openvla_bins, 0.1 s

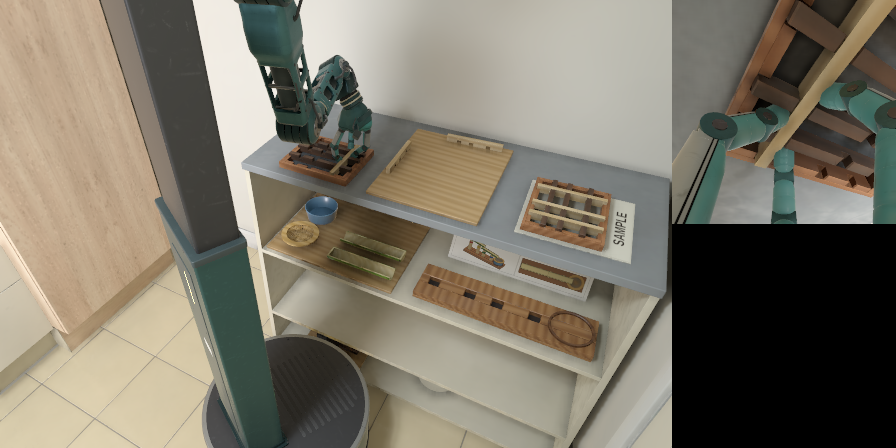R 45 -200 1375, -6 74 67, -88 -36 32, 37, tips 0 -4 151, 33 19 153, -33 19 153. Base. Camera 756, -2 -77 -64

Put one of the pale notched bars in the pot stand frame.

128 128 128 128 128 128 68 128 114 133 139 135 130 117 135 129 128 128 128
